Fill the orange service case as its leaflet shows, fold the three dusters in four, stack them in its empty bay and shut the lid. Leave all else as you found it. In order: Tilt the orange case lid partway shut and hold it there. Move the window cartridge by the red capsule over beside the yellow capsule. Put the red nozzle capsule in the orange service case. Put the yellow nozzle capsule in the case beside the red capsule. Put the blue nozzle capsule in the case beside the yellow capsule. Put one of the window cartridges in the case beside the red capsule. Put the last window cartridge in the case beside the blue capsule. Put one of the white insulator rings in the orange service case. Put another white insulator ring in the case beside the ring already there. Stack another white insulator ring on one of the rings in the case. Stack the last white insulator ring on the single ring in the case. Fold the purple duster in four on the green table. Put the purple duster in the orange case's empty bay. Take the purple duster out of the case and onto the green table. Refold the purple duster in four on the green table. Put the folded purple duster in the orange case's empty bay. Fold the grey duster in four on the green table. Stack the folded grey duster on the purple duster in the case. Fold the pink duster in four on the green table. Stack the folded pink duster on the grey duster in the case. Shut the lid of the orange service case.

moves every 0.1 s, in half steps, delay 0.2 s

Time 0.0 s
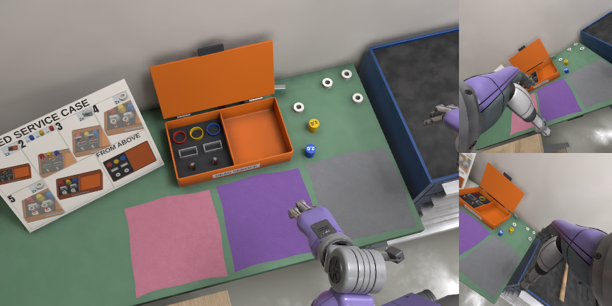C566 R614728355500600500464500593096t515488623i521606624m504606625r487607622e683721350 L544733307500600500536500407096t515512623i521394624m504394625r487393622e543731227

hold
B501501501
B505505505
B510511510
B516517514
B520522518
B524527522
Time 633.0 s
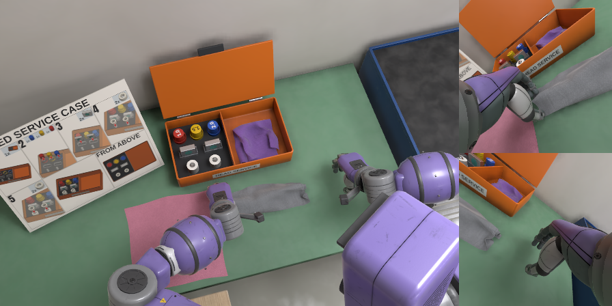C566 R577808367500600500476500597046t515516624i523577626m506577625r490540566e657744345 L495819353500600500524500403039t515480624i521426625m504426625r488425622e453738280

Lt500498500i500503500m500503500r500503500
Lt500495500i500505500m500505500r500505500
Li500505500r500505500
Lt500496500i500505500m500505500r500505500
Lt500496500i500505500m500505500r500505500
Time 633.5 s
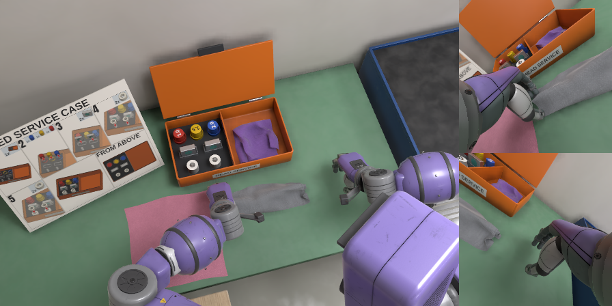C566 R577808367500600500476500597046t515516624i523577626m506577625r490540566e657744345 L495819353500600500524500403031t515477624i521430626m504430625r488429622e453738280

Li500506500m500505500r500505500
Lt500496500i500506500m500505500r500505500
Lt500496500i500506500m500505500r500505500
Lt500496500i500506500m500505500r500505500
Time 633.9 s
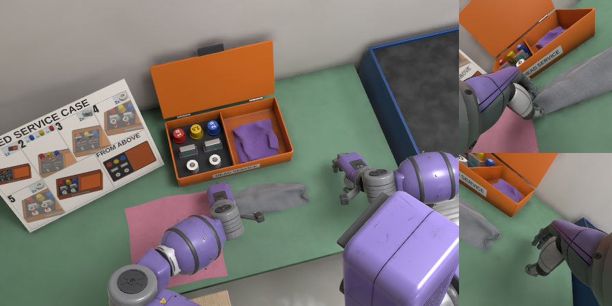C566 R577808367500600500476500597046t515516624i523577626m506577625r490540566e657744345 L495819353500600500524500403023t515473624i521436626m504435625r488435622e453738280

Lt500496500i500506500m500505500r500505500
Lt500496500i500506500m500505500r500505500
Lt500496500i500506500m500505500r500505500
Lt500495500i500507499m500505500r500506500
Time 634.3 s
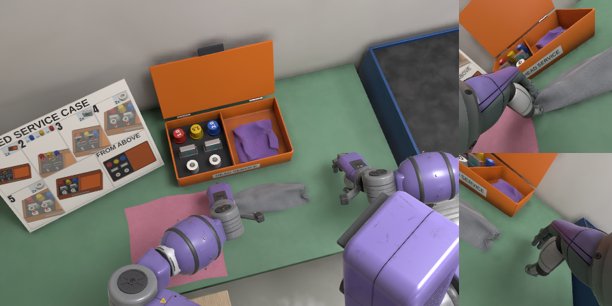C566 R577808367500600500476500597046t515516624i523577626m506577625r490540566e657744345 L495819353500600500524500403012t515469624i521443626m504441625r488441622e453738280

Lt500495500i500507499m500505500r500506500
Lt500495500i500506499m500505500r500506500
Lt500495500m500505500r500506500
Lt500494500m500505500
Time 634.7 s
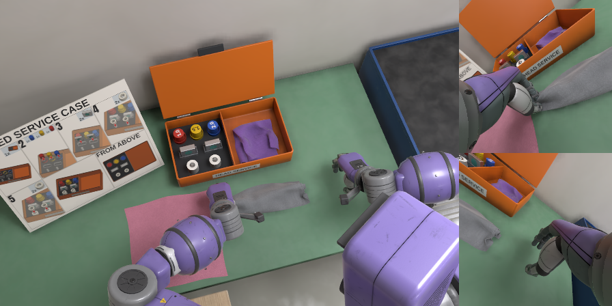C566 R577808367500600500476500597046t515516624i523577626m506577625r490540566e657744345 L495819353500600500524500403000t515464625i521450626m504447625r488448622e453738280

hold
Lt500491497i499505498m500503498
Lt501485495i499508497m500504498
Lt502482493i499510496m501504497
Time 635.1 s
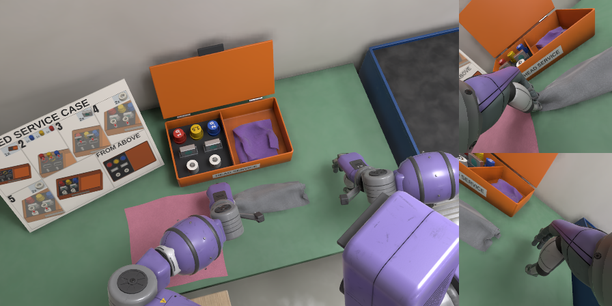C566 R577808367500600500476500597046t515516624i523577626m506577625r490540566e657744345 L495819353500600500524500403000t515463626i521451625m504452625r488453622e453738280

Lt502482494
hold
hold
Lm500501500
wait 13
L500490500t502482493i498511495m500502499
L500480500
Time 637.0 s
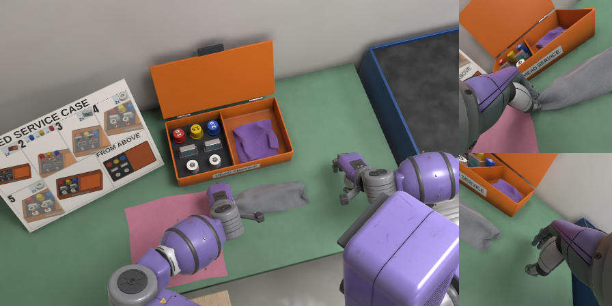C566 R577808367500600500476500597046t515516624i523577626m506577625r490540566e657744345 L495819353500600500524500403000t514461625i522451625m505455624r488453622e453738280

L500476500t502482493i497511495
L499478498
L500476500
L501474502
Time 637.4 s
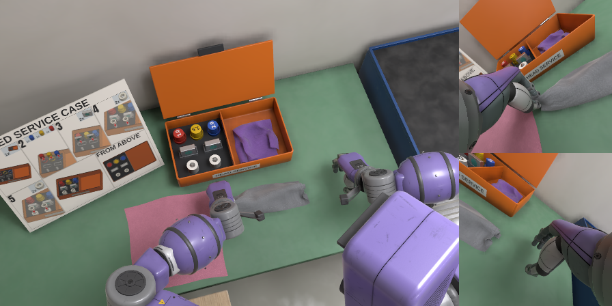C566 R577808367500600500476500597046t515516624i523577626m506577625r490540566e657744345 L495815353500600500524501403000t514460624i522451625m505454624r488453622e452736279

L507462500
L514450500e498472501
L520446498503500500500e501468504
L520444498
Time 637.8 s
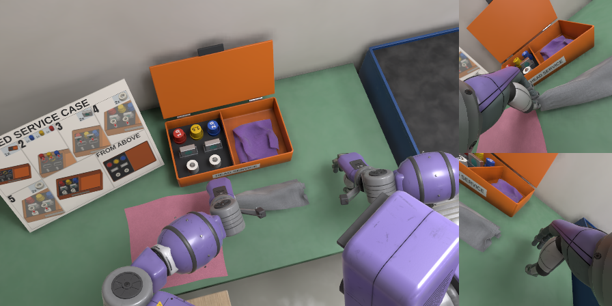C566 R577808367500600500476500597046t515516624i523577626m506577625r490540566e657744345 L497805353500600501524501403000t514459624i522451625m505454624r488453622e451732279

L520444498
L522444499503500500500
L523444498
L523444498504500502500
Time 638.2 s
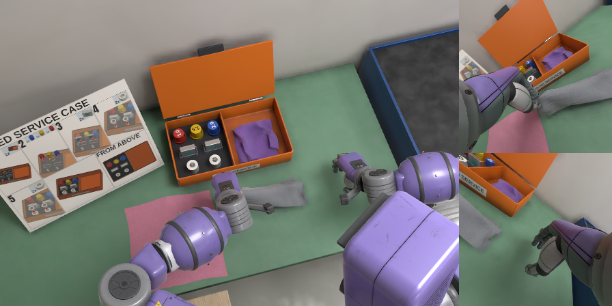C566 R577809367500600500476500597046t515516624i523577626m506577625r490540566e657744345 L501795352499600503524503403000t514459624i522451625m505454624r488453622e452726279

L523446498504500502500e505470507
L522450497506500501500e507470507
L513468498503500500500e501482502
hold
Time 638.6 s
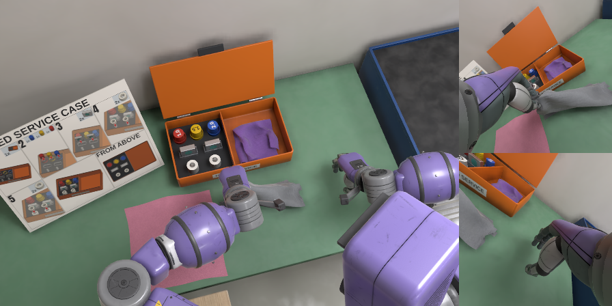C566 R577808367500600500476500597046t515516624i523577626m506577625r490540566e657743345 L506783352498600506524507403000t514459624i522451625m505454624r488453622e453720280

L500500500
hold
hold
hold
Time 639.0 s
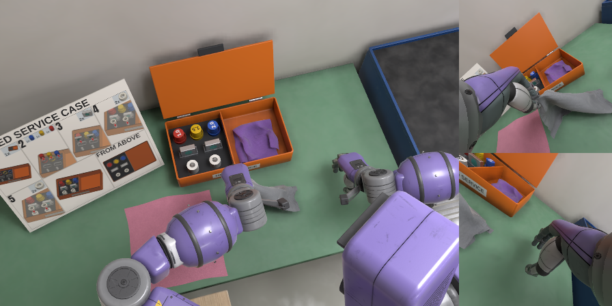C566 R577808367500600500476500597046t515516624i523577626m506577625r490540566e657744345 L506782352498600506524507403000t514459624i522451625m505454624r488453622e453720280

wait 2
L509478499503500500500
L519454496506500501500
L522442497506500501500
L520442498506500501500
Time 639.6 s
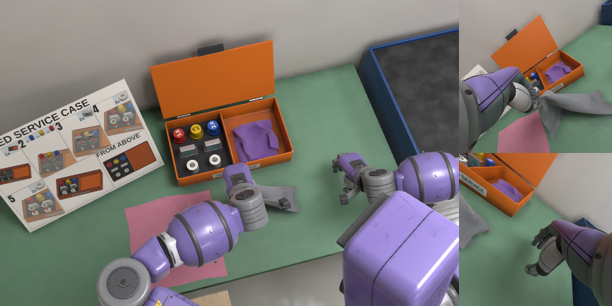C566 R577808367500600500476500597046t515516624i523577626m506577625r490540566e657744345 L508778351498600508524508403000t514460624i522451625m505454624r488453622e453718281

L518442497506500501500e510464503
L515444497507500503500
L512442496507500503500
L514442495507500503500
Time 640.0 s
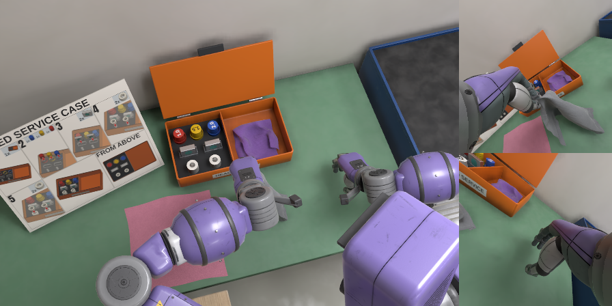C566 R577808367500600500476500597046t515516624i523577626m506577625r490540566e657743345 L512765351497599513524513404000t514460624i522451625m505454624r488453622e455711281

L512442496507500503500
L510442497507500503500
L510442497506500501500e506464491
L510442497507500500500
